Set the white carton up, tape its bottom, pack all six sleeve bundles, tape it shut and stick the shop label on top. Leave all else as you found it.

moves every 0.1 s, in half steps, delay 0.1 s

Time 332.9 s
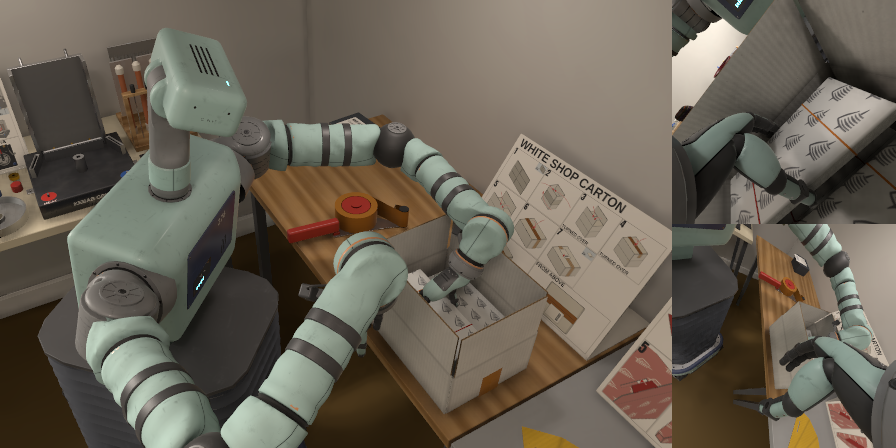C540 R505679398494598480526521594053t513506604i518572605m504572605e460658332 L541727450506600504587493548081t512508604i518414605m503415605e522673518

L496512502i500521503m500514501
hold
L498498500
hold
hold
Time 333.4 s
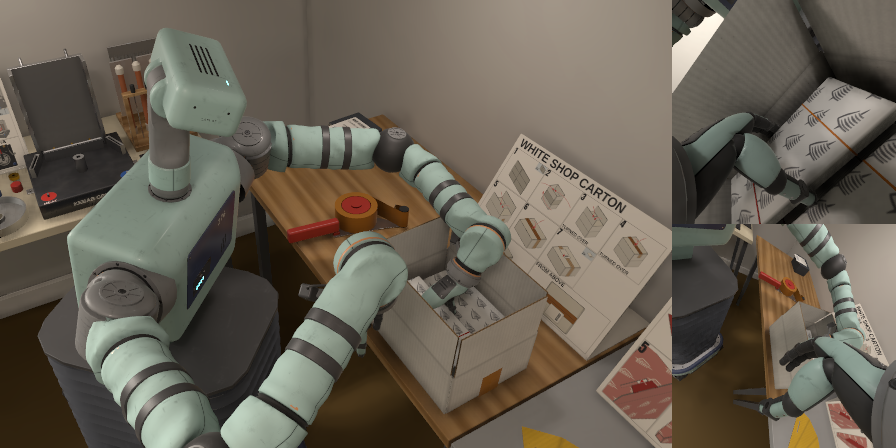C540 R505679398494598480526521594053t513506604i518572605m504572605e460658332 L541730450506600503587493548081t512508604i519414605m504415606e521675518

R512516497508500497500t500498500i500503500m500502500 Lt500483502i499516503m499511501
R531536492515500494500t500492500i500508500m500508500 L498498502t500494501i500505501m500504500
R549558486525500493500t500487500i500513500m500513500 L500498502t500501500i500499500m500499500
R564576482533500490500t500484498i500516498m500517499 L500496502t500501500m500499500
R570584480535500490500t500484495i500516495m500517497 L500490500t500501500i500500501m500499500
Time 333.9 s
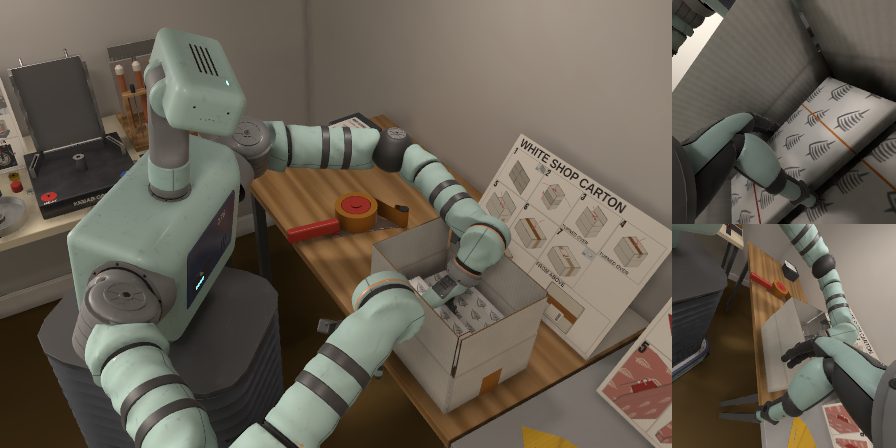C540 R516692395499600498526502596078t513495604i518585605m504584605e459671330 L541731451506600503587493548081t512511603i519410604m504413606e521675518

R568584480533502490500 L500480502t500501500i500500501m500498500
R555568486527502491500 L500460504t500504499i500497499m500495499
R537546490519502492500t500497499i500502499m500502499 L503438506t500502499m500497499
R518522496509502495500 L507414507i499498499m500498499
R504506500 L513394511
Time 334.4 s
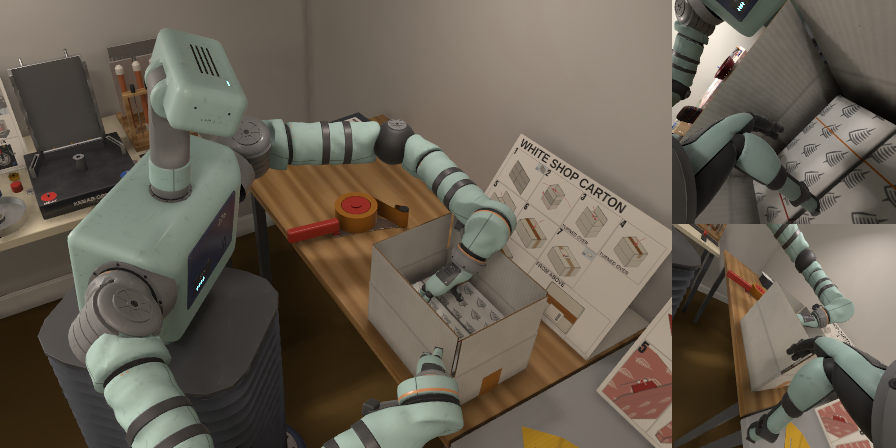C540 R529708392505598520527480594081t513484600i518595601m504596602e458685332 L542720451506600503587493548081t512514602i519409603m504409605e522670519

R498498502500500498500 L518384514502500496500
L518386514504498496500
L510406515500496502500
L495432513491492509500
L473470509481484524500
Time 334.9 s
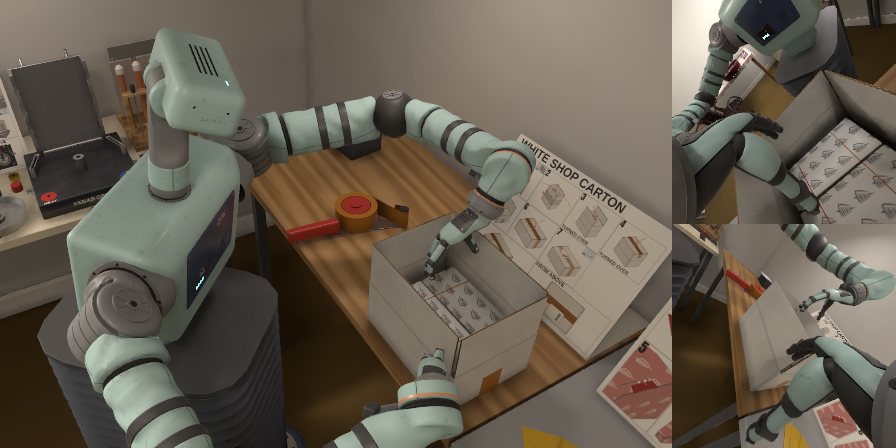C540 R529708392506598520527479594081t513483600i518595601m504596602e458686333 L546691455505600501586495552081t513513602i518409603m504409605e521653520

L453502508472476537500
L444520507467474544500
L442522507465476544500
L450518504470480538500
L464514502479484527500
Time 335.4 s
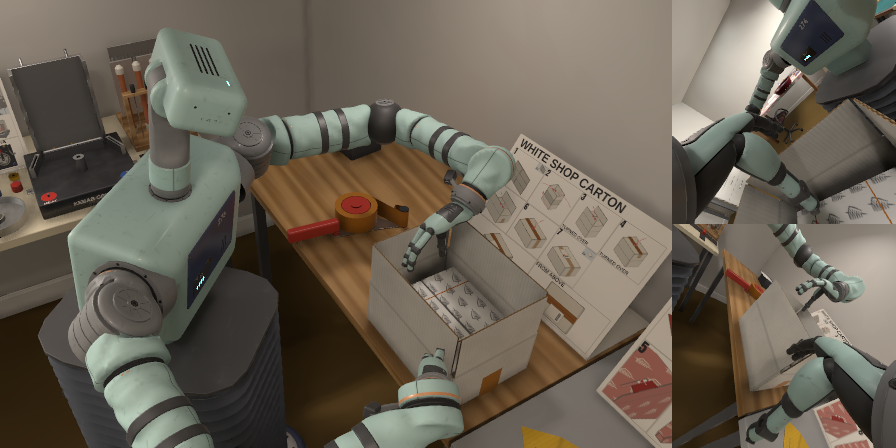C540 R529708393506598520527479594081t513483600i518595601m504596602e458686333 L532694455472592472567539563081t513513602i518409603m504409605e516670536

L480508500490492515500
R498498498
L496498498
hold
hold
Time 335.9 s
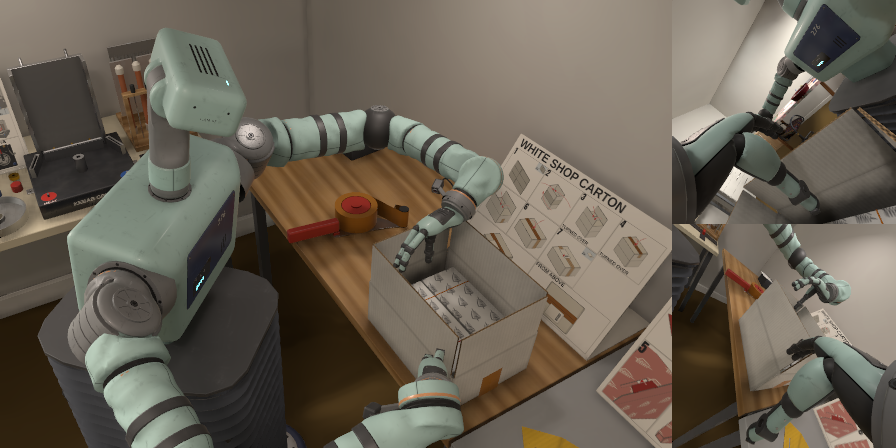C540 R529708392506598520527479594081t513483600i518595601m504596602e458686333 L529695455467588467562547564081t513513602i518409603m504409605e515673539

hold
R498496502
R498494504
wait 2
R496496500
R496486500e502486502 L496486500e500486498
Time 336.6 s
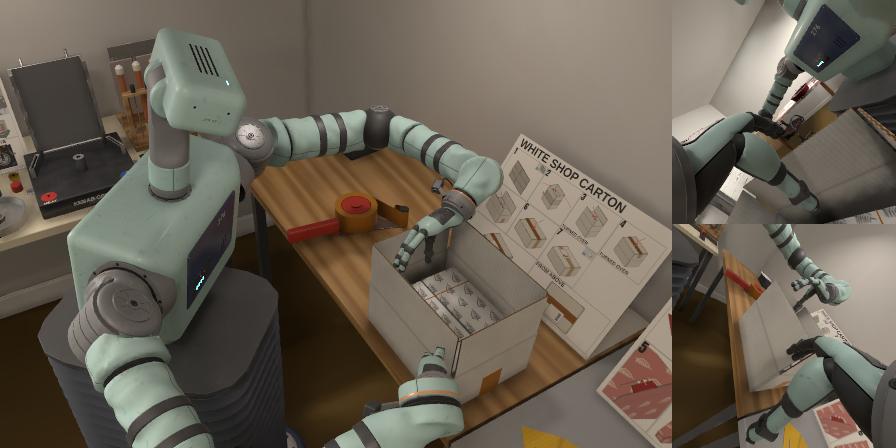C540 R529708393506598520527479594081t513483600i518595601m504596602e458686333 L529695455467588467562547564081t513513602i518409603m504409605e515673539

R496468500e498460504 L494468501498500498500e496466496
R496452502500500498500e497440506 L494452501e491454493
R494444503e497434508 L494446503e493450489
R494448501e497440508 L496450500e492454487
R500456498e499444510 L500456498e494456487
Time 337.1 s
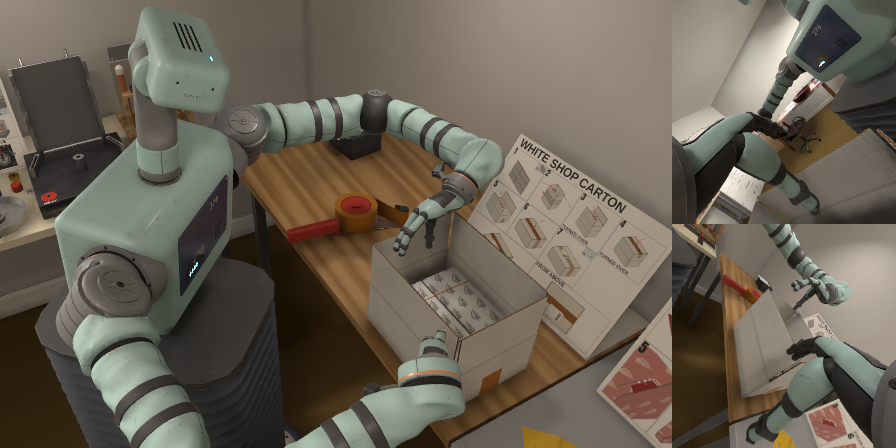C540 R528696393507598520527479594081t513483600i518595601m504596602e456671333 L528683455468588466562547563081t513513602i518409603m504409605e513661538

R502464500e499450510 L502464500e495460489
R500470500e499454510 L500470500e495464489
R498480500500500502500e499458510 L500480500e495470489
R498492500e501476508 L498492500502498500500
R498500500
